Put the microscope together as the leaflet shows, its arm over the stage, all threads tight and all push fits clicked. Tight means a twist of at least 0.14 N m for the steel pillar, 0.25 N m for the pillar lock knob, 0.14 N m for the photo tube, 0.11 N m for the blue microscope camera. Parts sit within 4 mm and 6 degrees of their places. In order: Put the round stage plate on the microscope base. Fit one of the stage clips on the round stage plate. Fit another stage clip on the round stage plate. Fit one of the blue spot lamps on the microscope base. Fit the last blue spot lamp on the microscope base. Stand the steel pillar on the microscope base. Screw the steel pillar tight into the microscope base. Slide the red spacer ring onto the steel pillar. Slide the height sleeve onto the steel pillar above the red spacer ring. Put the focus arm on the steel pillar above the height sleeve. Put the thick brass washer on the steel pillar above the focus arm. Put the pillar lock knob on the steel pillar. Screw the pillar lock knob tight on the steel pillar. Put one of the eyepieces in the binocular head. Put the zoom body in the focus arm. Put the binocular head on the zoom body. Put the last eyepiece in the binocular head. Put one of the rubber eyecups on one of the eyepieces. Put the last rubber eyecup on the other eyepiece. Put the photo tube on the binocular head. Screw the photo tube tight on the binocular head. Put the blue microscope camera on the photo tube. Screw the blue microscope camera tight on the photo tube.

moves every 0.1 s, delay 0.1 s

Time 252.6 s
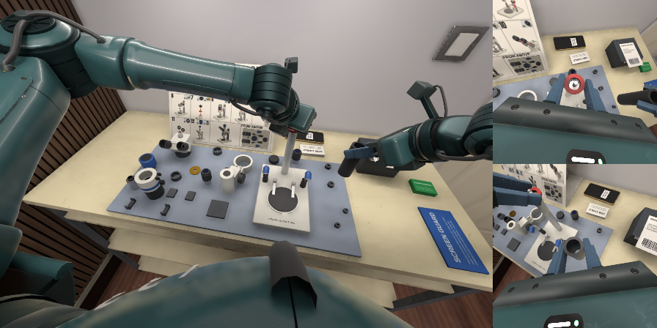C546 R563575333467572561589501546031e633540246 L532572355541570558581501442036e436521321 E510546

L499502500
L500502500
L500502500
L500503500
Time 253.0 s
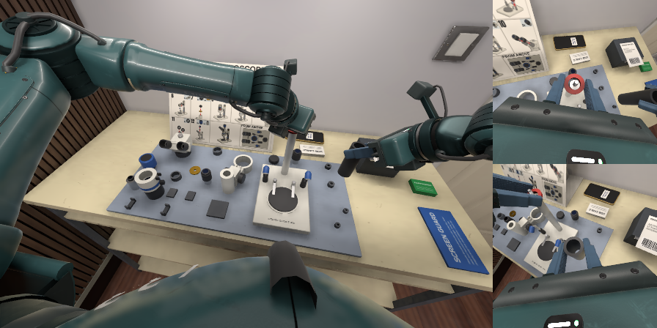C546 R563575333467572561589501546031e633540246 L532573355541570558581501442036e436522321 E510546

L500504500
L500500500
hold
hold
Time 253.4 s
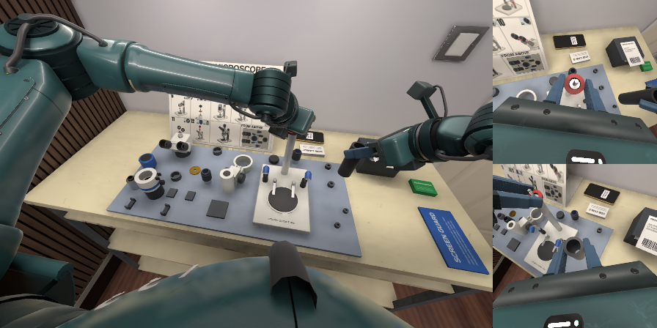C546 R563575333467572561589501546031e633540246 L532573355541570558581501442036e436522321 E510546

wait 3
L500500500
L500501500
L500502500
L500503500
L500503500
